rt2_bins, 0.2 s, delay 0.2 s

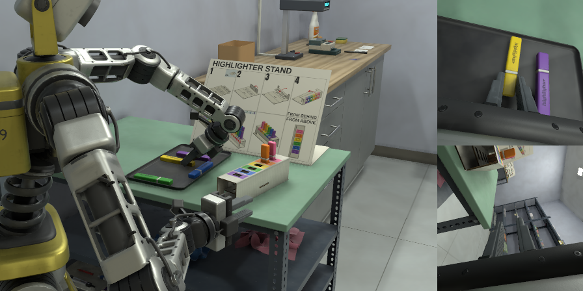R 423 -106 917, 92 39 0, 0 -1 100, 22. L 455 332 870, -42 56 -71, 80 60 0, 21. Base. Camera -81 -1064 1434, 39 86 -33, 91 -41 1

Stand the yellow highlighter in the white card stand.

0 128 128 128 128 128 128 204 133 119 150 121 98 145 255 128 128 128
